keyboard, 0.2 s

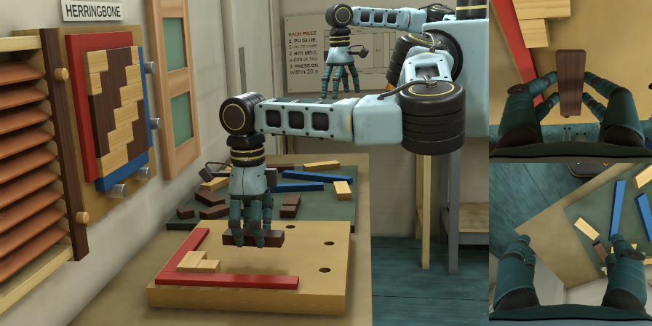R 276 213 1661, 0 100 0, -65 0 -76, 112, tips 19 -66 131, 19 66 131, -19 66 131, -19 -66 131. L -9 367 937, 0 100 1, 27 -1 96, 31, tips 18 24 131, 19 -23 131, -19 -23 131, -19 24 131. Base. Camera 462, -2 24 97, 100 7 0

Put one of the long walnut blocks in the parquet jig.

L> a2 s10 q1 x15
